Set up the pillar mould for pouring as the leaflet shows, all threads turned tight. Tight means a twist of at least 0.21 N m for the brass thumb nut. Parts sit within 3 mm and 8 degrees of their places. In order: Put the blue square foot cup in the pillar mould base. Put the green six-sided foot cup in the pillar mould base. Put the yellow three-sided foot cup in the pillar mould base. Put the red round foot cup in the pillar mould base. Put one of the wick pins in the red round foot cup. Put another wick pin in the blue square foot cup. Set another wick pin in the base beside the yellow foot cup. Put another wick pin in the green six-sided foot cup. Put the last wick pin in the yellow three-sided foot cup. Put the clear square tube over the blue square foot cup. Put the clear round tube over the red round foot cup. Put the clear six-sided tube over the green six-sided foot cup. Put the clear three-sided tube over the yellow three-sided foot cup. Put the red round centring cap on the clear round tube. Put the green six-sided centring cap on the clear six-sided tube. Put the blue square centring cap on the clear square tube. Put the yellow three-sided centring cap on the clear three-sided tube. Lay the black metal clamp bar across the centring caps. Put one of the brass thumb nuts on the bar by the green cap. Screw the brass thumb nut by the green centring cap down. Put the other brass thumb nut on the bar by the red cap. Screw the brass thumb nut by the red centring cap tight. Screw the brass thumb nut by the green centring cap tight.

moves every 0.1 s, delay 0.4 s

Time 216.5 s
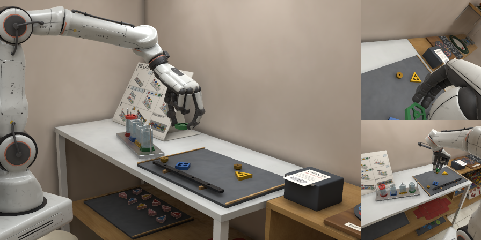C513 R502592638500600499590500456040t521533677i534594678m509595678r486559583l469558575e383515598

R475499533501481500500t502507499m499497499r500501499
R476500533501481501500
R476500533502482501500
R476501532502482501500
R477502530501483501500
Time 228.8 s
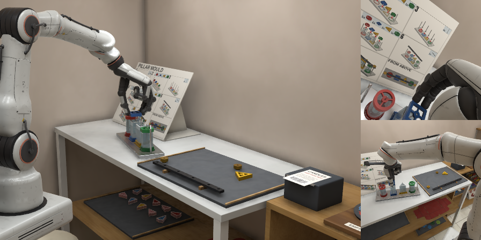C513 R458600715499600499593501536038t521534677i534593678m509593678r486559583l469558575e385516608

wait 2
R501501500499500501500
R502503501499499501500
R502505501499499501500
R501505499500500501500
R502507498501500503500
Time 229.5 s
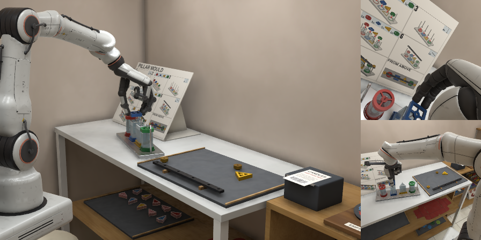C513 R459600714499600499593501536038t521534677i534593678m509593678r486559583l469558575e385516608

R503507498502500504500
R502506498502500503500
R500504498
R499502499
R498501500
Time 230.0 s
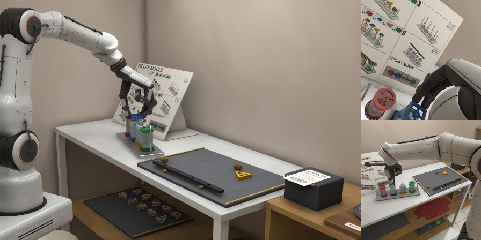C513 R459603715496600498593504537038t521534677i534593678m509593678r486559583l469558575e386516609

R498501500500500499500
R497501501499500497500
R498501500499500496500
R500502499499500497500
R500502499
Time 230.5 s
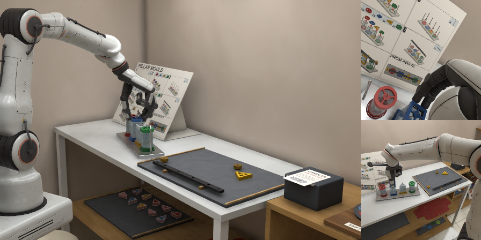C513 R459606715493600500593506537038t521534677i534593678m509593678r486559583l469558575e387516610

R500502499
hold
hold
hold
R500499499t500504500i500498500m500498500
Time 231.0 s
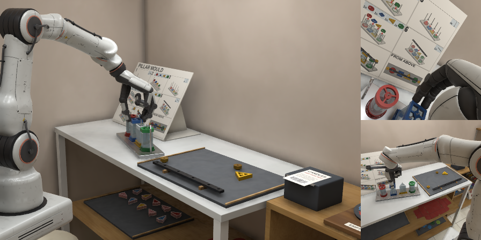C513 R459607715498600498593502537038t521534677i534593678m509593678r486559583l469558575e386516610

R500498499t500499500i500499500m500499500
Ri500501500m500501500
R500497499t500499500i500502500m500502500
R500496499t500499500i500503500m500503500
R500493499t500497500i500503500m500503500
R501485498t500493500i500510500m500510500r500499503l500499502
R505476495t500491499i499513499m500513499r501497505l500500504
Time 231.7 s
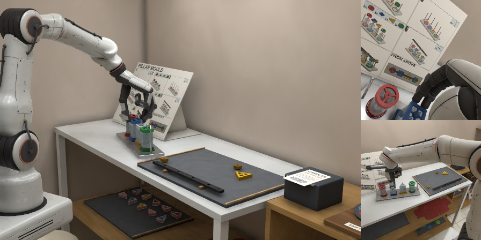C513 R459607715498600498593502537040t521532677i534593678m509593679r486559583l469558575e386516610

R516476482500501500500t500494499r500499509l500499505
R527482469500503500500t500498500i499505500l500500504
R534489460500504500500r500501505
R537493458500503500500t500501500r500500503l501500502
R537497459500503500500l501500502
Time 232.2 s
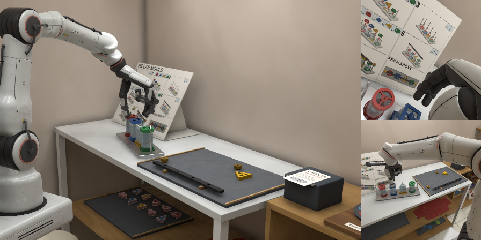C513 R460601714498600498593502536057t521526677i534604678m509604678r486557585l469557577e385516608

R536499459500503499500
R535500460499503499500l500499502
R536499459499504499500
R536499460499504499500l501499501
R535499460500504499500l501499501
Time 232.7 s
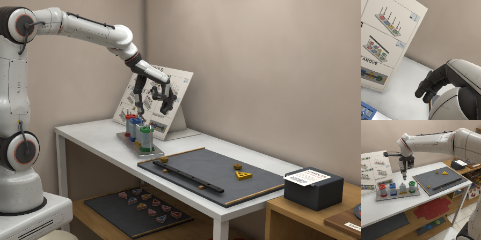C513 R478595694497600499595503532064t521524677i533609678m509609678r486557594l469557582e384515601

R536500459500503499500
R535500460499503499500
R536500460499504498500
R535499460500504498500
R535499460500503499500
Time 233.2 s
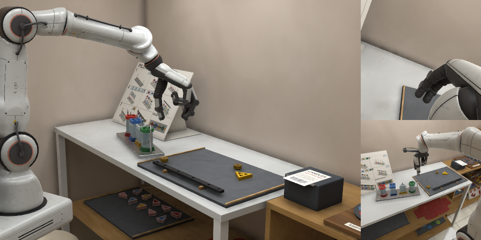C513 R497595672497600499597503526063t521524677i533609678m509609678r486557594l470556584e385515600

R536499460499503499500
R536499461499504499500
R536499460500504499500
R534501461500503499500
R533502461499503498500
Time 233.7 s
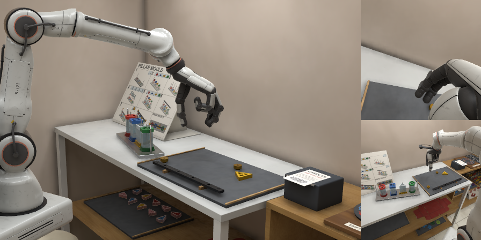C513 R517595650498600500598502520063t521524677i533609678m509609678r486557594l470555585e392516600

R532507464499503498500
R530512466500503499500
R525521471500503499500
R520526477
R514531485499502499500
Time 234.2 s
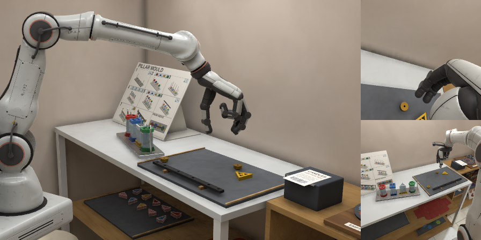C513 R536596628498600500599502515063t521524677i533609678m509609678r486557594l470555585e405518600

R508533491
R503530496
R500522499
R499511500
hold
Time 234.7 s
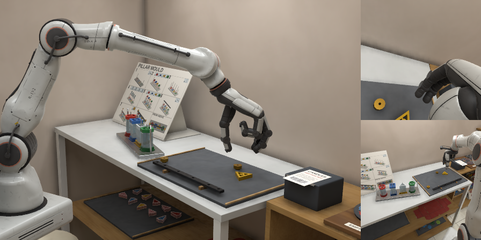C513 R549608614498600500599502510063t521524677i533609678m509609678r486557594l470555585e417523598

hold
R498499501
R498501501t500503500i500497500m500498500
R499509500t500505500i500495500m500495500
R499518499i500495500
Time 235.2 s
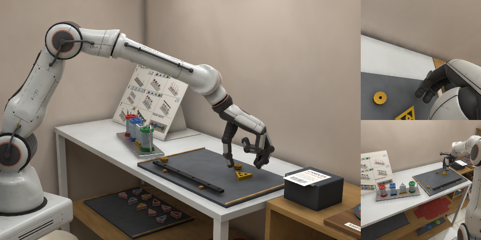C513 R551618612498600499600502510063t521524677i533609678m509609678r486557594l470555585e420525598

R499520500t500504500i500495500m500496500
R499516500t500504500i500495500m500496500
R499508500i500495500m500496500
Rt500504500i500495500m500496500
Rt500504500i500495500m500496500
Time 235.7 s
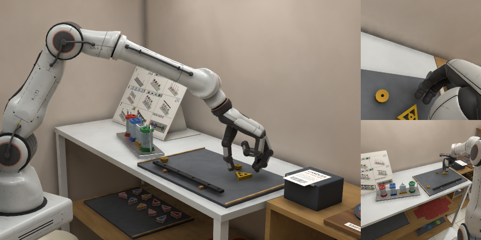C513 R550622612498600499599502510055t521528677i533605678m509605678r486557594l470555585e421525598

Rt500504500i500494500m500496500
R498501500500500500500t500504500i500494500m500496500
Rt500504500i500494500m500496500
Rt500504500i500493499m500496500
Rt499500500i500493499m500496500
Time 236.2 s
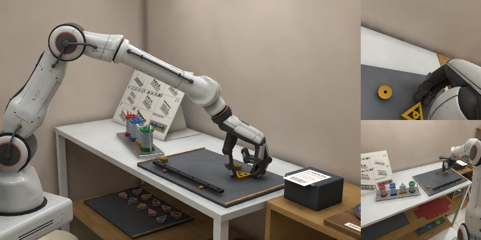C513 R551626612499600500600501510044t521534677i533598678m509599678r486557594l470555585e422526598

Rt500499500i500498499m500495500
Rm500495500
R499500500m500495500
Rm500494500
R499499500i500501501m500494500
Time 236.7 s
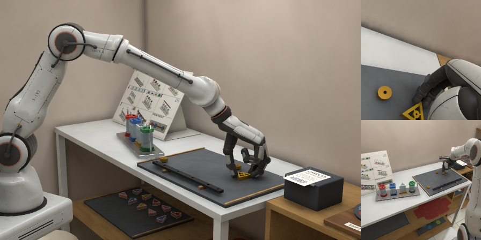C513 R551626612499600500600501510034t521537677i534591678m509594678r486557594l470555585e422526598

R498498500i500501500m500494499
R498496500m500493499
R499486501m500493499
R499474501t500504499m500499499
R496461503t500508499i499498500m500498498r500501498l500501499
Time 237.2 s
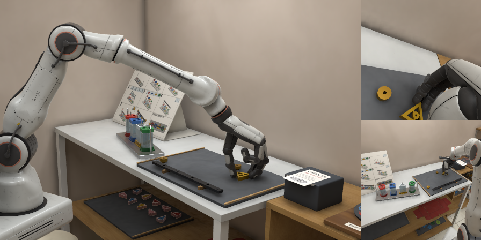C513 R551626612499600499600501510034t521535677i534592678m509588679r486557594l470555585e422526598

R492452507t500510498i499497499m500498498r500500496l501500496
R487450513500499500500t500508499r500500496l501501496
R481455518500498500500m500496499r500500496l501501496
R474464525500497500500r500500496l501501496
R467472532500497501500
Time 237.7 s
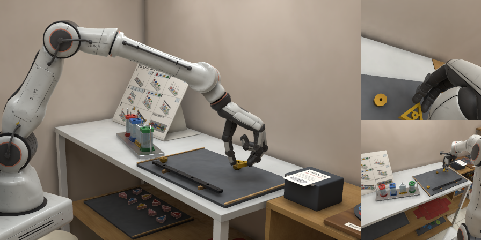C513 R550613613499600500600501510032t522536677i534593678m509585678r486557593l470556584e419524598

R464483536500497501500r500501496l500501497
R463492536500496501500
R461497538500496501500
R461499538500496501500r499502498l500501498
R461500538501496501500
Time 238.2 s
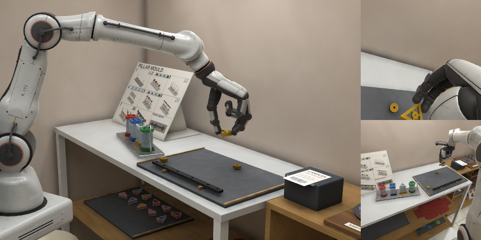C513 R537593626500600499599500514032t522536677i534592678m509585678r486557587l470557578e405518599

R462500537501496501500
R462500538500496501500
R462500538500496501500
R462500537501497501500
R461500537501497501500
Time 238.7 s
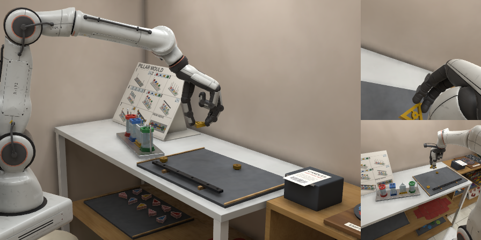C513 R516592647500600499598500520032t522536677i534592678m509585678r486559583l469559575e390515599

R462500537500496501500
R463499538500496501500
R462500538501496502500
R462500537501496502500
R465502535501496501500
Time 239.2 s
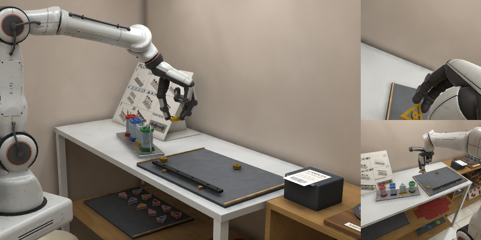C513 R496592667501600499597500526032t522536677i534592678m509585678r486559583l469559575e381514597

R465504534501497501500
R468508531501497501500
R472511527500497501500
R482515517500498501500
R492516508
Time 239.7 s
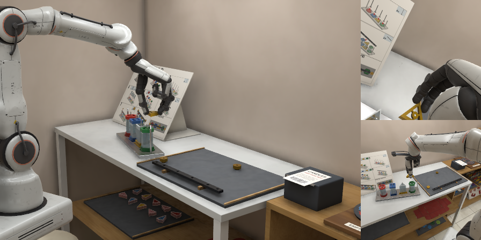C513 R476593688500600499595500532032t522536677i534592678m509585678r486559583l469559575e379514595

R498511502
Rt499505499i500497500m500498499l501499501
Rr500500501l501499502
hold
Rr500500502
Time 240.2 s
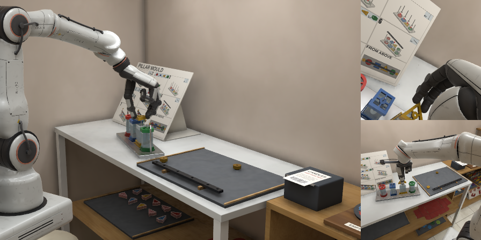C513 R466600698500600498594501535032t522536677i534592678m509585678r485559583l469559575e381514598

R502501498502500501500
R503503497503500501500
R503505497
R500506499
R498507501499500498500
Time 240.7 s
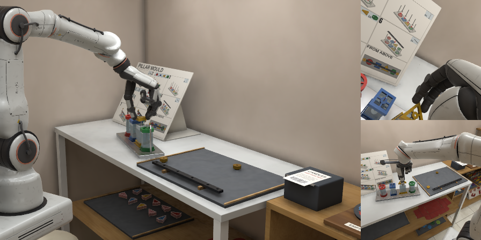C513 R466600698499600499593501536032t521536677i534592678m509585678r486559585l470558577e381514598

R497507502497500496500
R498506501
R500504500499500498500
R501502499
R501501499
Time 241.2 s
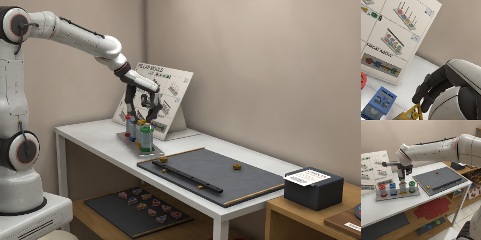C513 R466604698500600500593499536032t521536677i534592678m509585678r486559585l470558577e381514598

R502501498501500502500
R502501497502500503500
R501501498503500503500
R500502499502500502500
R500503499501500501500t501506499i499497499l500500501
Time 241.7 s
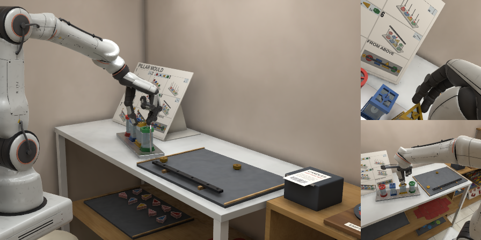C513 R467606698503600499593498536032t521536677i534592678m509585678r486559585l470558577e381515599

R500502499
hold
hold
Rt500503500i500498500m500499500
Rt499500500i500499500m500500501
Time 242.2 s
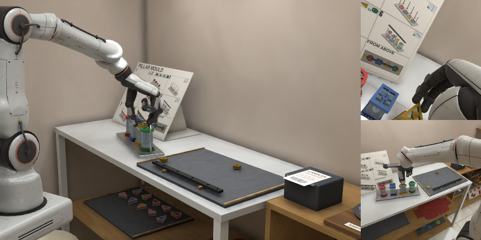C513 R467607698499600502593500536032t521536677i534592678m509585678r486559585l469558577e381515599

Rt500499500i500501500m500501500
Rt500498500i500502500m500502500
Rt500498500i500503500m500503500
Rt500497500i500503500m500504500
Rt500493499i499509499m500513499r500499503l500499502
Rt500492499i499511500m500517499r500498504l501498504
Rt500495499i500508500r500498505l501498504
Rt500499500r500499504l501499504
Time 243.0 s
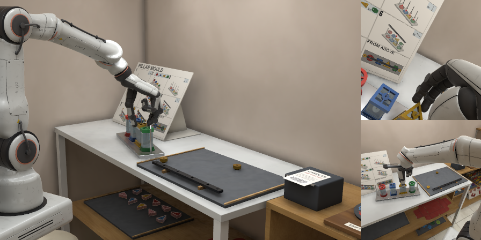C513 R467607697499600502593500536036t521533677i534594678m509587679r486559586l469558578e381515599

Rt500502500r500500503
Rr500500503l501500502
hold
hold
R500499500
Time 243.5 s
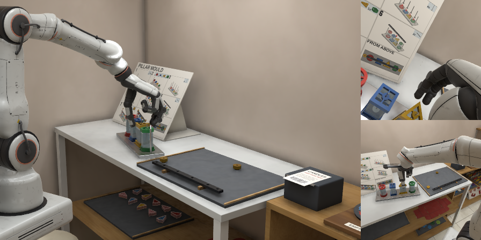C513 R467607697499600502593500536058t521526676i534605678m509605678r486557590l469555582e381515599

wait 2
R499499499
R499497499
R500495499
R500490499
R500484499
R500481500
R500483500
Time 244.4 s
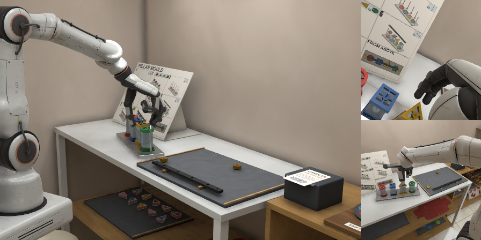C513 R467607698499600502593500536057t521528676i534605678m509606678r486557594l470555584e381515599

R500488500
R500494499
hold
hold
hold
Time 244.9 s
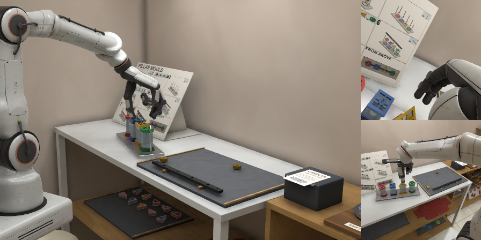C513 R467599698499600502593500536057t521528676i534605678m509606678r486557594l470555584e380514597

Rt500495501i499506501m500494497
Rt499482503i495519503m498476482
Rt500471502i492533501m499458454
Rt501468499i491530499m500466441
Rt501474496i492523495m502483451
Rm501497479
Rm501499491
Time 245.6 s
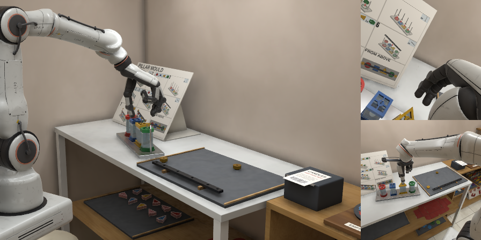C513 R467598697499600502593501536062t521521678i533613680m508596672r486557594l470555584e380514597

Rm500500495
R500498499t500502501i500498501
R502490495t500508501i500492500
R505482487500499500500t500512501i500489500
R511482473500497500500t500513501i500489500
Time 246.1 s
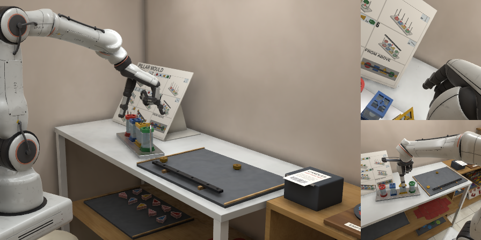C513 R467598697499600502593500536097t522485675i522644678m509561610r486557594l470555584e380514597

R517486460501496499500i500489500
R520492453501496499500i500488500
R520496452500496499500t499503498i499489500
R521498451499496499500t499508499i499489500
R521499451499496499500t500511500i500488500
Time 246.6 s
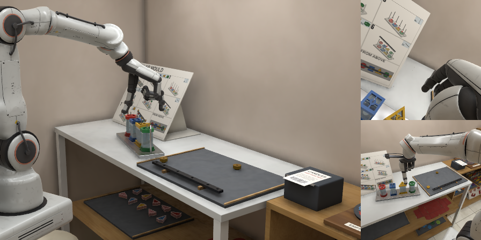C513 R469592692499600502593500538080t522496678i522633678m509562605r486557594l470555584e377514593

R521499451499495499500t500512500i500488500
R520499451499495498500t500512500i500488500
R520500451499496498500t500511500i500488500
R521500451499496499500t500511500i500494500
R521500452499496499500t500510500i500495500
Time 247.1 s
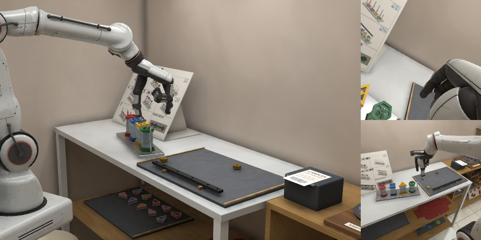C513 R480590666500600503589499546059t521507677i521614678m509562605r486557594l470555584e367515588

R521500451499496499500t500511500
R520503452499495499500t500499500
R519508456499495499500t500503500i500494499m500500499r500500498l500500499
R518514459499496499500t500502500i500499500m500500501r500500501l500500501
R515519464499497499500t500506500r500500501
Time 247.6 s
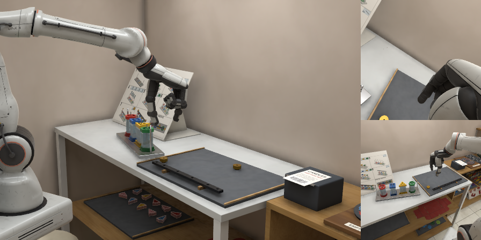C513 R491590639502600504585496553035t521525677i522601678m509561605r486557594l470555584e365515592

R512527471499498499500t500502500i499501500r500500501
R509532478499498499500t500503500i499501500
R505534485
R503533492
R501528496
